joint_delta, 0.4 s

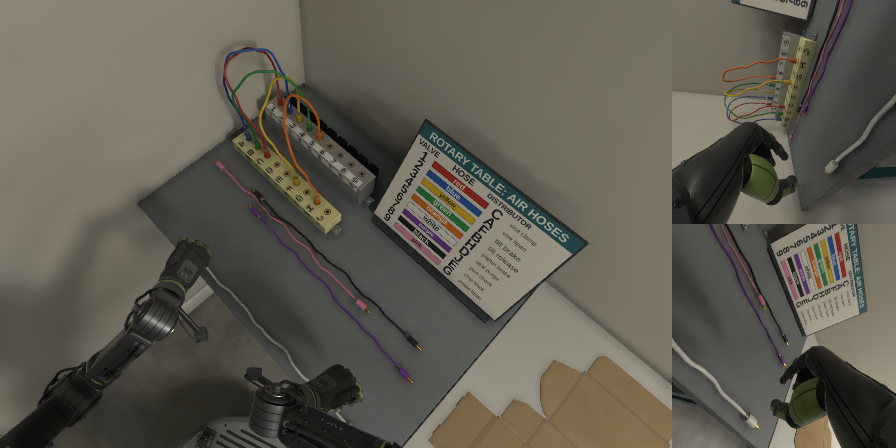R joints 95 34 -112 124 54 -106 98, 407 -209 96, -15 -44 -89, 96 -29 -2, 13, tips 15 27 124, 15 67 125, 6 43 74, -10 40 66, -22 39 59. L joints 23 17 -24 116 -17 -84 -8, 540 242 108, 33 61 -72, -94 31 -17, 13, tips 15 -27 124, 15 -67 125, 7 -44 74, -10 -40 66, -21 -39 59. Torso joints 458. Base. Camera 361 -197 1034, 38 16 -91, 41 -91 1

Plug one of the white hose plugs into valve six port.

R536383334476589471589500t499499500i500500500m500500500r500500500l500500500 L510509466414500529469499t500500500i500500500m500500500r500500500l501500500 B500500500
